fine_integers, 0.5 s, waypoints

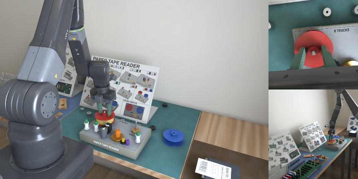R 454 10 843, 12 0 -99, 0 -100 0, 37. Base. Camera -298 -470 1389, 82 36 -43, 42 -91 4
45380,959,84288,-31357,-28,-1916,3719,0,0,0

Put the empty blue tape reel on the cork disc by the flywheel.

46795,-5402,88665,-31383,-42,-1703,4419,0,21,-2
